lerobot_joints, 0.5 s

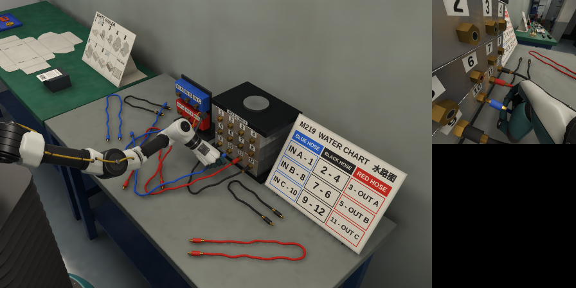R joints 32 43 44 -10 -70 124, 414 -767 885, 38 -34 -86, -67 -74 0, 0, tips 18 35 106, 19 55 108, 6 45 62, -10 43 56, -22 42 50. Torso joints 363. Base. Camera -837 -871 2010, 77 7 -64, 10 -99 1
{"j1.pos": 32.3, "j2.pos": 43.0, "j3.pos": 43.6, "j4.pos": -9.8, "j5.pos": -70.2, "j6.pos": 124.1, "grip.pos": 0, "thumb_x.pos": 17.5, "thumb_y.pos": 35.0, "thumb_z.pos": 106.2, "index_x.pos": 19.1, "index_y.pos": 55.1, "index_z.pos": 108.2, "middle_x.pos": 6.4, "middle_y.pos": 44.8, "middle_z.pos": 62.2, "ring_x.pos": -10.5, "ring_y.pos": 43.0, "ring_z.pos": 55.6, "little_x.pos": -21.7, "little_y.pos": 42.0, "little_z.pos": 50.4, "t1.pos": 362.8, "forward.pos": 0.0, "left.pos": 0.0, "turn_left.pos": 0.0}

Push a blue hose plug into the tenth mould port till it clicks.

{"j1.pos": 31.5, "j2.pos": 43.4, "j3.pos": 43.1, "j4.pos": -9.2, "j5.pos": -69.1, "j6.pos": 124.3, "grip.pos": 0, "thumb_x.pos": 18.8, "thumb_y.pos": 47.0, "thumb_z.pos": 100.3, "index_x.pos": 21.2, "index_y.pos": 44.0, "index_z.pos": 101.3, "middle_x.pos": 6.4, "middle_y.pos": 44.5, "middle_z.pos": 62.7, "ring_x.pos": -10.7, "ring_y.pos": 43.4, "ring_z.pos": 55.4, "little_x.pos": -21.2, "little_y.pos": 41.2, "little_z.pos": 50.5, "t1.pos": 362.8, "forward.pos": 0.0, "left.pos": 0.0, "turn_left.pos": 0.0}
